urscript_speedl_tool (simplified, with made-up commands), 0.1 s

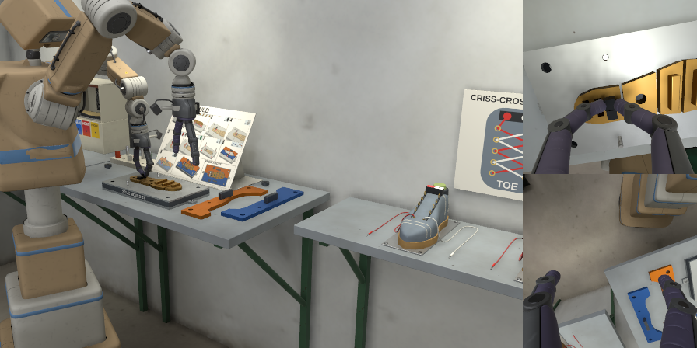R -196 338 1361, 0 100 0, -47 0 88, 126, tips 0 -74 146, 0 74 147. L -420 533 1867, 5 100 1, 71 -3 -71, 9, tips 0 13 144, 0 -12 144. Base. Camera 593, 0 28 96, 100 0 0

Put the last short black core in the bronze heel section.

right: speedl(in_tool([0.000, 0.000, 0.000, 0.00, 0.00, 0.00]), a=5)
right: rq_move(0)
right: set_thumb([0.000, 0.000, 0.000])
right: set_index([0.000, 0.000, 0.000])
left: speedl(in_tool([0.001, 0.000, 0.007, 0.00, 0.00, 0.00]), a=5)
left: rq_move(255)
left: set_thumb([0.000, 0.000, 0.000])
left: set_index([0.000, 0.000, 0.000])
set_base([0.000, 0.000, 0.00])
